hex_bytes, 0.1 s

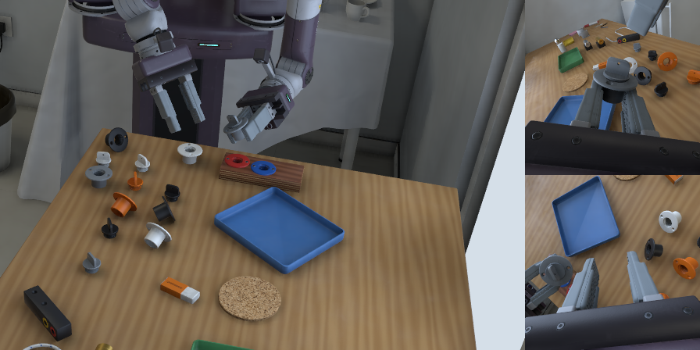R -65 657 1160, 45 79 -40, -80 17 -57, 38. L 35 699 1207, -44 19 -88, -73 48 48, 27. Camera 826, 6 55 84, 99 -11 0

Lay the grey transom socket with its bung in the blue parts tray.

8219048747A488283A9017D17B98518057377FED40
